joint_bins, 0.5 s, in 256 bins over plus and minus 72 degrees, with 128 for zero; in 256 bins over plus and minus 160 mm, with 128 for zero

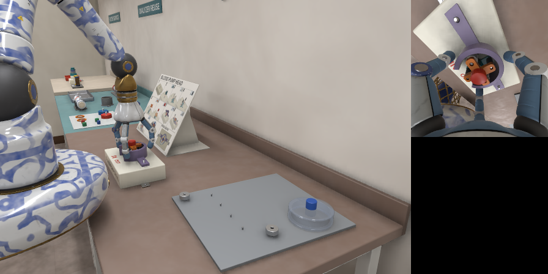R joints -75 34 -41 125 39 35 65, 343 238 80, 0 0 -100, 50 -87 0, 97, tips 0 -57 147, 49 28 147, -49 28 147. Torso joints 574. Base. Camera 135 -679 411, 43 85 -31, 89 -46 -2

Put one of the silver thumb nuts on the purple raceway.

127 114 120 130 110 136 119 102 128 143 128 115 120 128 141 121 128 128 128 128 128
